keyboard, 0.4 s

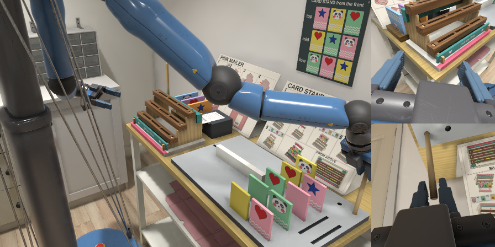R 488 502 710, 43 87 24, -49 0 87, 21. L -338 547 1362, 95 25 -17, -23 19 -95, 94. Base. Camera 666, 0 44 90, 100 1 0

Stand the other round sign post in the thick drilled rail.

R> a1 r1 x14
